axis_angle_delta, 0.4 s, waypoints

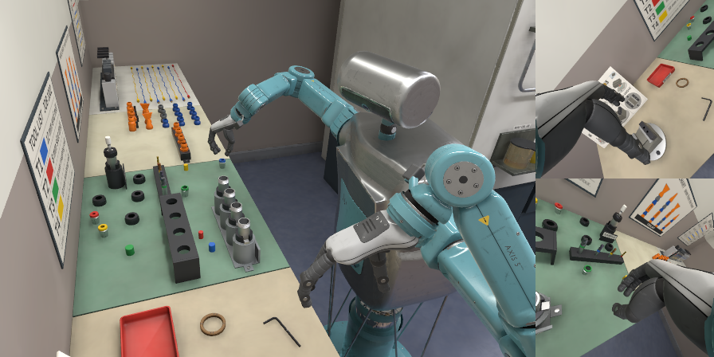R 463 -370 1002, 0 1 -100, 79 -62 0, 24, tips 15 29 123, 24 68 125, 7 68 124. L 339 411 1181, 0 0 -100, -100 0 0, 96, tips 15 12 123, 21 -106 124, 4 -106 125. Base. Camera 531 778 1604, -16 -84 -52, -99 17 4

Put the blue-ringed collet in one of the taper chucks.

right position: -0.8 -14.9 -6.6; rotation: -0.63 -0.72 0.29 0.4; gripper: 3.1; thumb: 0.0 -0.5 0.1; index: 0.0 0.2 0.1; middle: 0.0 0.2 0.1
left position: 0.0 0.0 0.0; rotation: 0.84 0.42 0.34 0.1
base: 0.0 0.0 0.0
